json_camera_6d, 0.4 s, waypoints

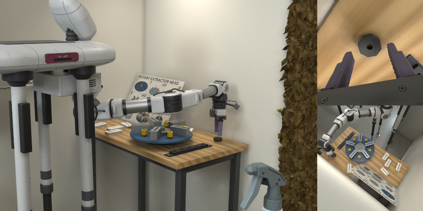R 298 130 2121, -2 98 20, 10 20 -98, 56. Base. Camera 595, 1 -98 -20
{"arm": {"position": [0.298, 0.130, 2.121], "rotation": [0.995, -0.001, 0.097, 0.096, 0.200, -0.975], "gripper": 0.056}, "base": [0.000, 0.000, 0.000]}

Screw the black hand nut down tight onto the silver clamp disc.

{"arm": {"position": [0.296, 0.166, 2.129], "rotation": [0.995, -0.008, 0.096, 0.095, 0.200, -0.975], "gripper": 0.056}, "base": [0.000, 0.000, 0.000]}
